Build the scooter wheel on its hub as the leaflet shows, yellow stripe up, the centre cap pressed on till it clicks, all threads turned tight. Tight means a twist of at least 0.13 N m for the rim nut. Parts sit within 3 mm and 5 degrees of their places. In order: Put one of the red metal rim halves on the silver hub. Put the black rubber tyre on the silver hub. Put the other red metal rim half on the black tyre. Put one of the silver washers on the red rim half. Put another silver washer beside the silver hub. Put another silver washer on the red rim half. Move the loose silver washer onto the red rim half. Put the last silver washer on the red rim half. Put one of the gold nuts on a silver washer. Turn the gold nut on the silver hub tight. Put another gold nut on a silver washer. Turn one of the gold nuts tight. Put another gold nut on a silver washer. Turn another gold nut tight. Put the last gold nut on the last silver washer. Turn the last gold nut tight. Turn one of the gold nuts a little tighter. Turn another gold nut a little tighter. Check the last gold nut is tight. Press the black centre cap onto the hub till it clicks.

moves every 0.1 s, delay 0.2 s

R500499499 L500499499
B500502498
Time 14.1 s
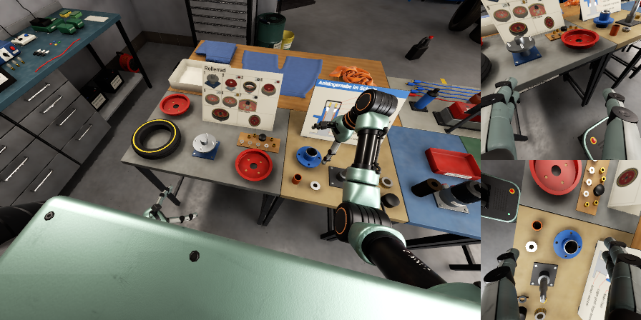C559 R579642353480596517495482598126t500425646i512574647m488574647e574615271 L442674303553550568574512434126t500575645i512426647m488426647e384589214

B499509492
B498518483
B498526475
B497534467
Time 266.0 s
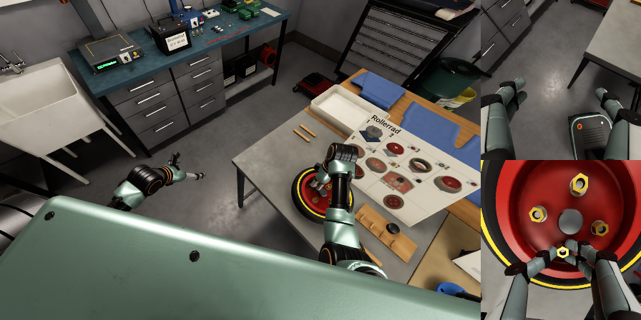C559 R582680327500600500432500427010t500486646i512515647m488511648e564628249 L448664335524579556592500461107t500563645i512439647m488438647e394612234

R502500497500555500500t500510497i500493498m500494497
R501500497500555500500t500513495i500491497m500492496
R500499497500555500500m500491496
R500499497500556500500i500491497
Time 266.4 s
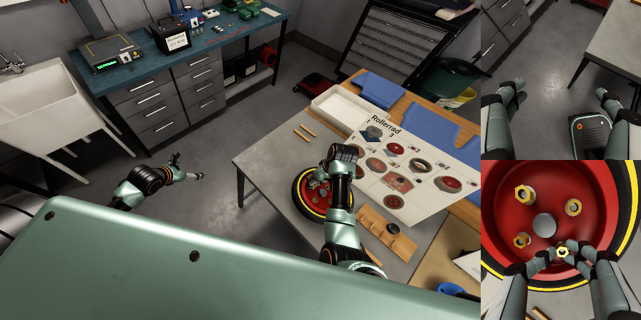C559 R582680326500600500400500491009t500487645i512515647m488510647e565628249 L448664335524579556592500461107t500563645i512439647m488438647e394612233

R499499497500555500500
R498499497500555500500
R498499497500556500500
R498500498500555500500
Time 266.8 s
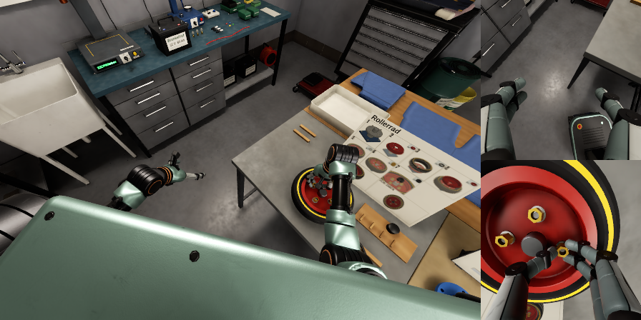C559 R582680326500600500426500567008t500488645i512514647m488510647e564628248 L448664335524579556592500461107t500563645i512439647m488438647e394611233

R498500499500556500500
R498500499499555500500
R498500500499555500500
R498499500499555500500
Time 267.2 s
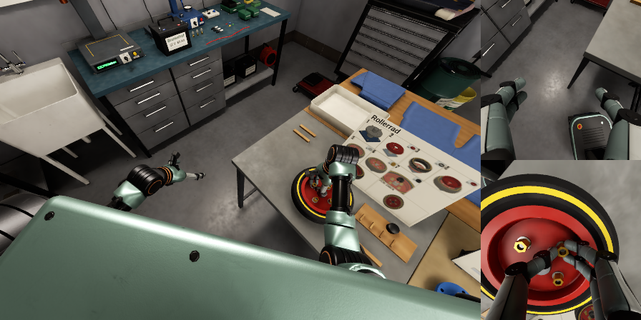C559 R581680326500600501501499600007t500488645i512513647m488510647e564628248 L448664335524579556592500461107t500563645i512439647m488438647e394611234

R498499500500556500500
R498499501500555500500
R498499501500554500500
R499499501500555500500
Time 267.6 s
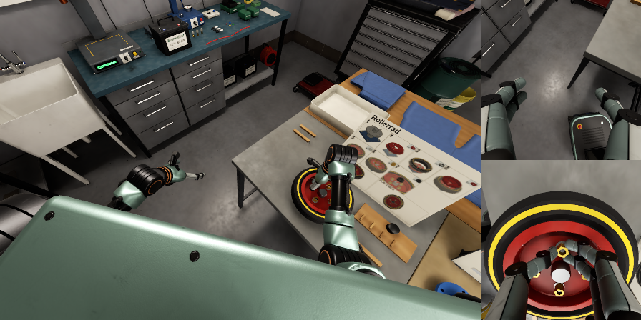C559 R581680326500600500582500557007t500488645i512514647m488510647e563628248 L448664335524579556592500461107t500563645i512439647m488438647e394612234

R499499501500555500500
R500499502500555500500
R500499501500555500500
R501499501501555500500
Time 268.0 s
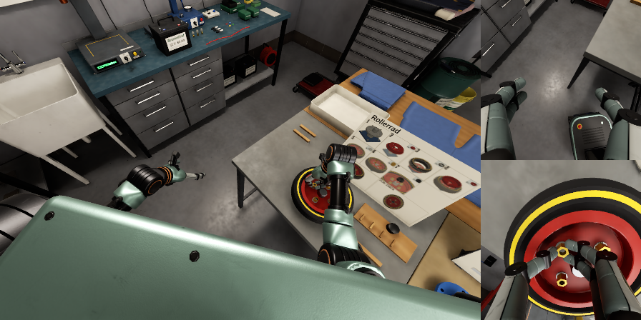C559 R581680326500600500599500487007t500488645i512514647m488510647e563628249 L448664335524579556592500461107t500563645i512439647m488438647e394612234

R501499501501556500500
R501499501500544500500
R501499500500523500500
hold
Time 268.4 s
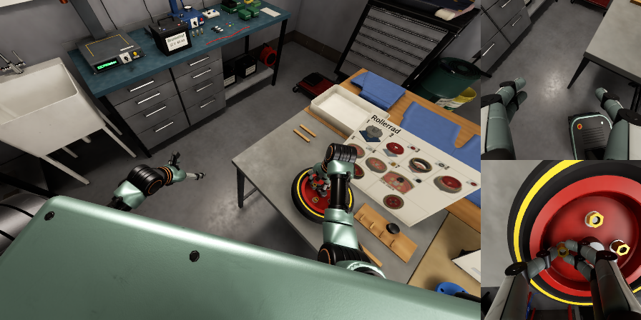C559 R581680327500600500557500418007t500488645i512514647m488510647e564628249 L448664335524579556592500461107t500563645i512439647m488438647e394612234

hold
Rt500508497i500494498m500492497
Rt500503499i500498499m500497499
R500500499501497500500t500499500i500501500m500501500
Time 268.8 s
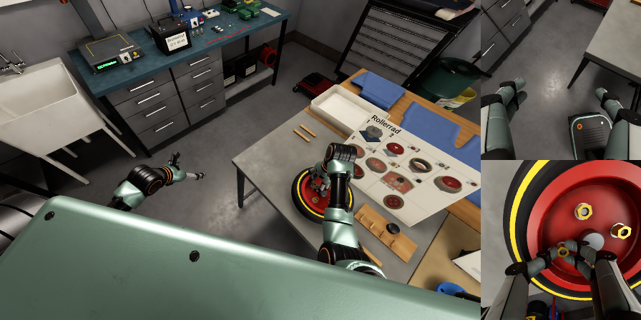C559 R581680327500600500540499408007t500488645i512514647m488511647e564628250 L448664335524579556592500461107t500563645i512439647m488438647e394612234

R500499499501492500500t500498500i500502500m500502500
R500496499500474501500t500497500i500503500m500503500
R500494498500455501500t500497500i500503500m500503500
R500493498500446500500
R500494498500446500500i500500499
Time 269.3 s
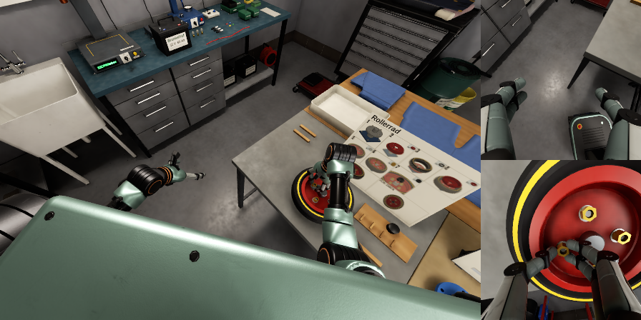C559 R581679327500600500556500417012t500486646i512517647m488513648e564628250 L448664335524579556592500461107t500563645i512439647m488438647e394612234

R500496498500444500500i500498500m500500499
R500499497500444500500i500498500m500502499
R500500497500445500500t500499500
R501499497500446501500m500501500
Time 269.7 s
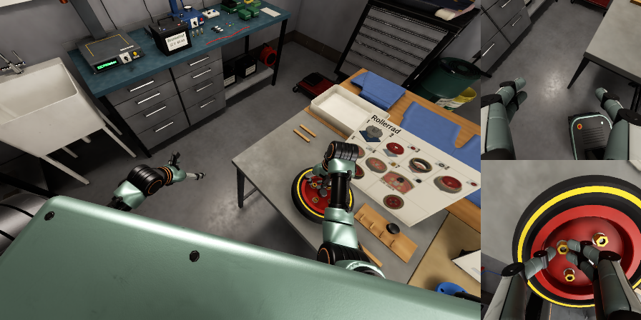C559 R581677326500600500599500486016t500484646i512517646m488515648e563628249 L448664335524579556592500461107t500563645i512439647m488438647e394612234

R502499497500444501500
R502500498500446500500
R501500499500445500500
R501499499500445500500
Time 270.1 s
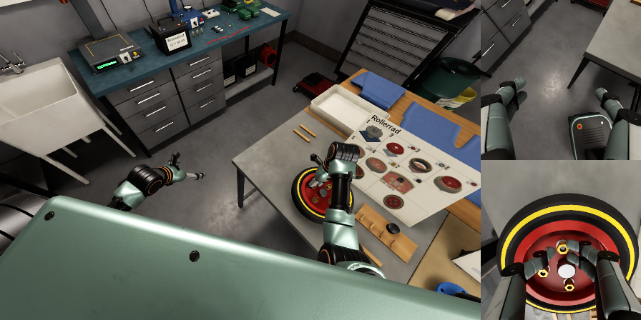C559 R581677326500600500577500564017t500483646i512516647m488517647e564628249 L448664335524579556592500461107t500563645i512439647m488438647e394612234

R502499499500445500500
R502499498500444500500
R502499499500446500500
R501499499500446500500
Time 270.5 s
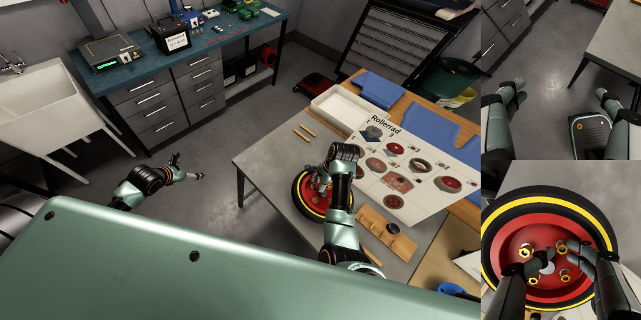C559 R581677325500600500503500600017t500483646i512516647m488516647e564628249 L448664335524579556592500461107t500563645i512439647m488438647e394611234

R501499500500446500500
R501499500500446500500
R501499500500445500500
R501500500500445500500
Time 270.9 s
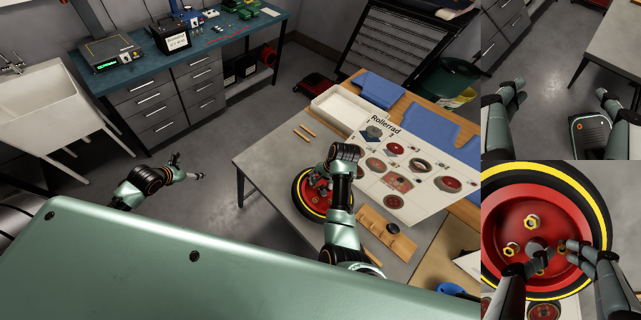C559 R582677326500600500428500569017t500483646i512516647m488516647e564628249 L448664335524579556592500461107t500563645i512439647m488438647e394612234

R501500500500446500500
R501499500500445500500
R500500500500445500500
R499503500500444500500
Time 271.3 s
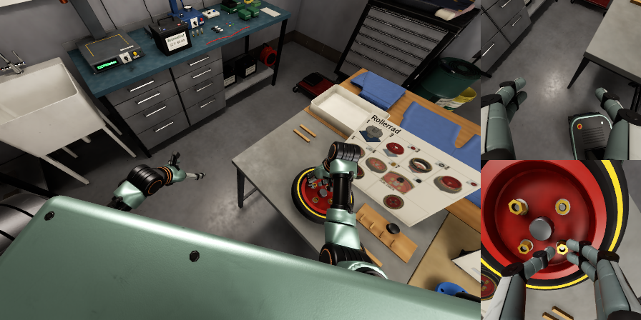C559 R582677326500600500400500493017t500483646i512516647m488516647e564628249 L448664335524579556592500461107t500563645i512439647m488438647e394612234

R499505500500446500500
R499506500500449500500
R500504500500468500500
R500501499500489500500
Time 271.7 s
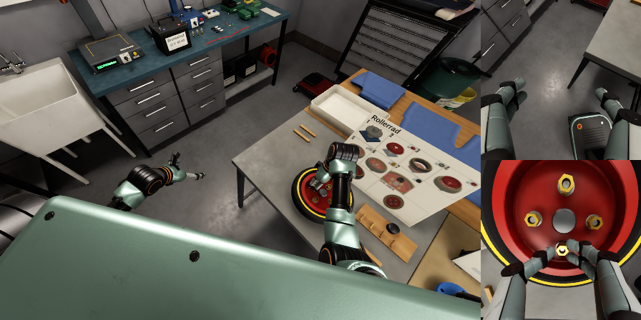C559 R582679327500600500438500422017t500483646i512516647m488516647e564628249 L448664335524579556592500461107t500563645i512439647m488438647e394612234

R500499499
hold
Rt500505500i500495500m500495500
Rm500494500
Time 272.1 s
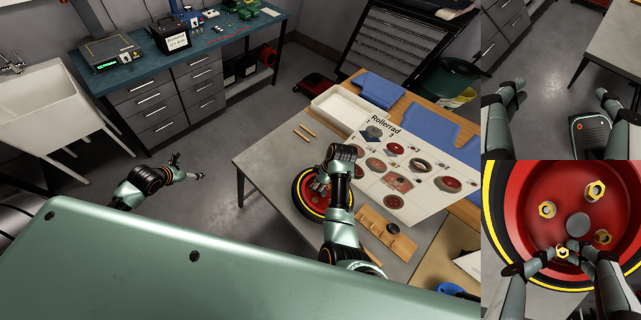C559 R582680327500600500463500407017t500483646i512516647m488516647e564628250 L448664335524579556592500461107t500563645i512439647m488438647e394612234

R500499499500502500500t500505500i500494500m500494500
R501499499500504500500t500501500i500500499m500493500
R501499499501508500500m500493499
R501500499501526500500i500501499m500492499
R502500499500545500500t500507497i500493498m500494497
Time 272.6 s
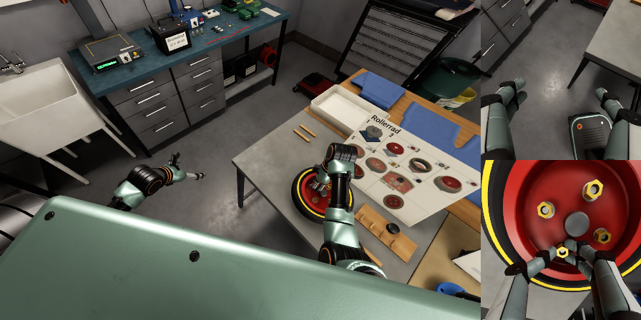C559 R582680327500600500460500408010t500486646i512514647m488512648e564628250 L448664335524579556592500461107t500563645i512439647m488438647e394612234

R502500498500554500500t500514494i500488496m500491495
R502500498500555500500t500518491i500485494m500487493
R502499498500555500500t500517492i500487495
R501499497500555500500
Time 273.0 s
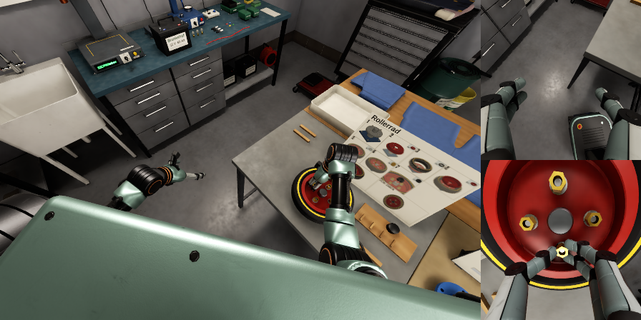C559 R582680327500600500417500445007t500487646i512513646m488510647e565628249 L448664335524579556592500461107t500563645i512439647m488438647e394612234

R500499497500556500500
R500499497500555500500
R499499497500555500500
R499499497500556500500
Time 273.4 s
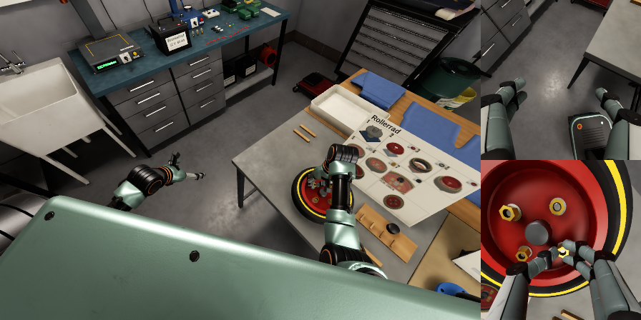C559 R582680326500600500403500525003t500490645i512511646m488508646e565628249 L448664335524579556592500461107t500563645i512439647m488438647e394612233

R498499498500554500500
R498499498500555500500
R498500499500556500500
R498500500500556500500
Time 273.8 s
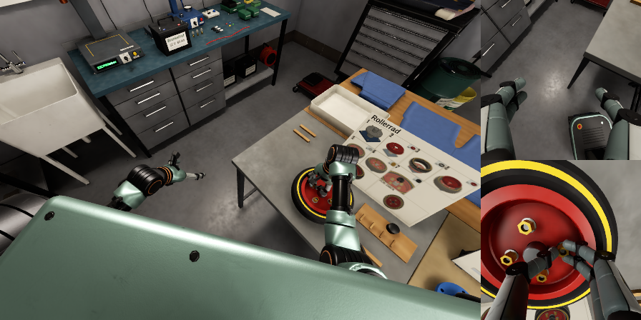C559 R582680325500600500453500588004t500489645i512511646m488509647e564628248 L448664335524579556592500461107t500563645i512439647m488438647e394611234

R498500500500555500500
R498499500499555500500
R498499501499554500500
R499499501500556500500
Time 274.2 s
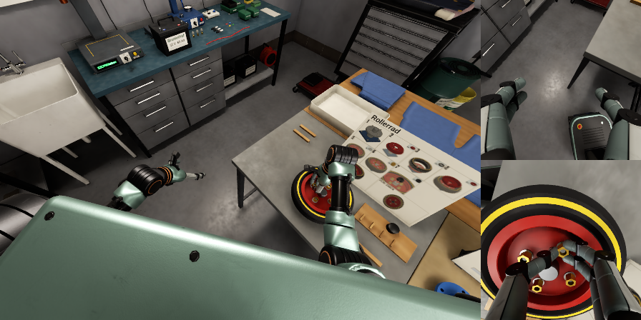C559 R581680326500600500536500593005t500489645i512511646m488509647e564628248 L448664335524579556592500461107t500563645i512439647m488438647e394612234

R499499501501555500500
R499499501501555500500
R500499501500554500500
R500499501500555500500
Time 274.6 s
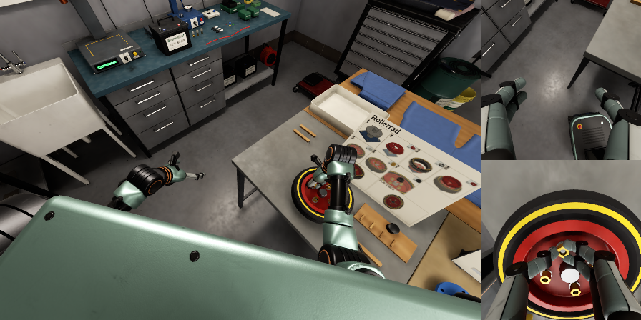C559 R581680326500600500593500536005t500489645i512511646m488509647e563628249 L448664335524579556592500461107t500563645i512439647m488438647e394612234

R501499501500555500500
R501499501500555500500
R501499501501554500500
R502499500501551500500
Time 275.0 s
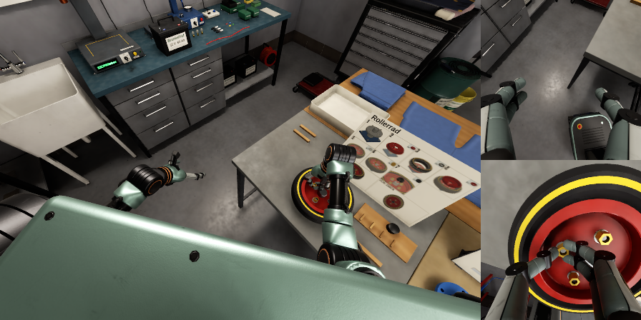C559 R581680326500600500589500454005t500489645i512512646m488509647e563628249 L448664335524579556592500461107t500563645i512439647m488438647e394612234

R501499500500532500500
R501499499500511500500
hold
hold
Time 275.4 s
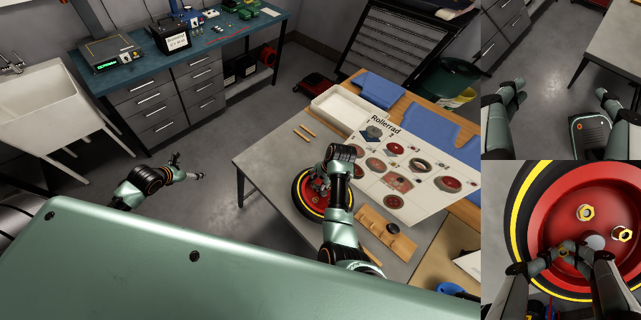C559 R581680327500600500541499409005t500489645i512511646m488510647e564628250 L448664335524579556592500461107t500563645i512439647m488438647e394612234

R500499499500498500500t500511495i500491497m500490496
R500499499500496501500t500504499i500497499m500496499
R500498499501496501500t500499500i500501500m500501500
R500496499t500498500i500502500m500502500
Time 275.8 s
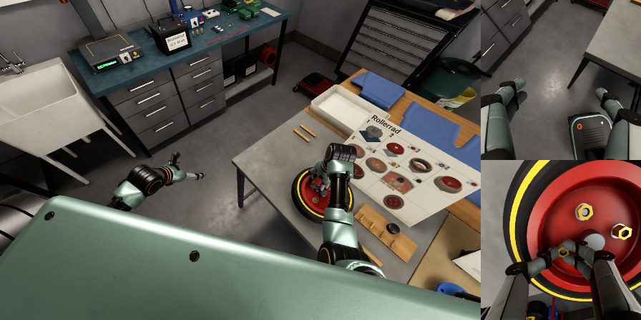C559 R581680327501600499541499409005t500489645i512511646m488510647e563628250 L448664335524579556592500461107t500563645i512439647m488438647e394612234

R500492498500497500500t500497500i500503500m500504500
R500488497500492500500t500496499i500504499m500504499
R500488497500476500500t500495500i500504499m500505499
R500489495500458500500i500503500
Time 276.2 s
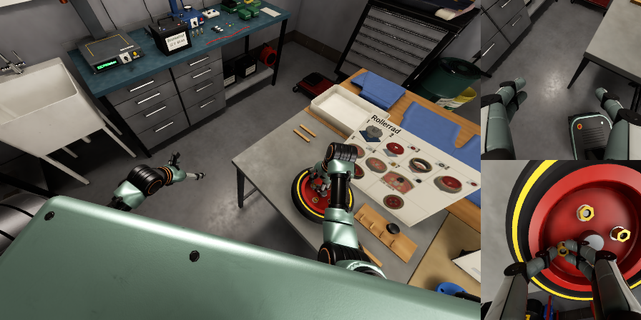C559 R581679327500600500546500411011t500486645i512514647m488513648e563628249 L448664335524579556592500461107t500563645i512439647m488438647e394612233

R500489494500450500500m500502500
R501490493500449500500
R501491492500449500500
R500492490500449500500
